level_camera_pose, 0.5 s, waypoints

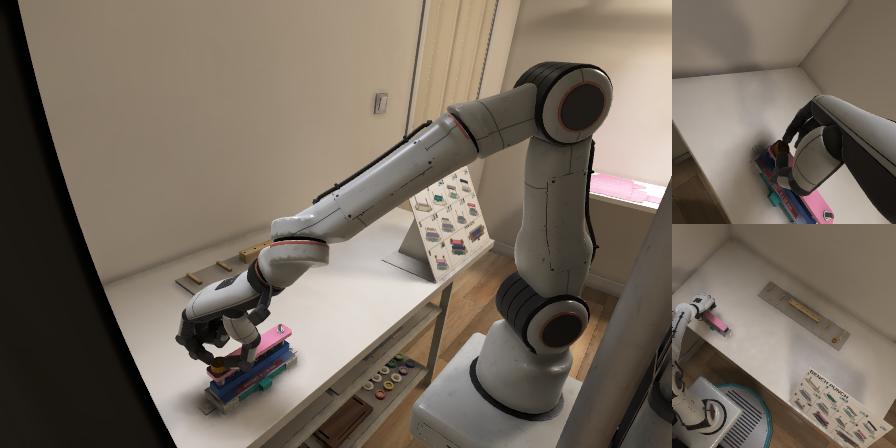R -170 526 539, 0 100 0, -97 0 26, 9, tips 24 44 154, 25 87 156, 9 62 100, -14 57 90, -30 55 81. Base. Camera 1406, 3 41 91, 100 -7 0
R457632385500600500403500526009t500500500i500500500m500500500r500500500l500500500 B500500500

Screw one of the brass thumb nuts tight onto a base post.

R458632385500600500421500562000t501511496i502489495m500500492r500501492l500502494
